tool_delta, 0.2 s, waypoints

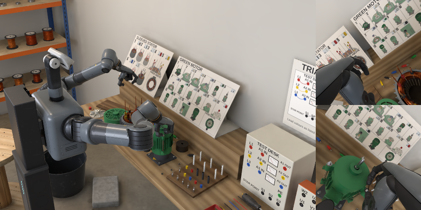R 34 1108 1700, 0 100 -1, 83 1 56, 7, tips 17 30 108, 25 63 109, 6 44 74, -13 40 66. L -174 1003 2076, 0 100 0, -79 -1 -62, 28, tips 17 -16 108, 27 -78 109, 6 -44 75, -13 -40 66. Base. Camera 1292, 0 48 88, 100 0 0

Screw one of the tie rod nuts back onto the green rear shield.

R500500493500500500501t500500500i500500500m500500500r500500500 L500500500500500500501t500500500i500500500m500500500r500500500
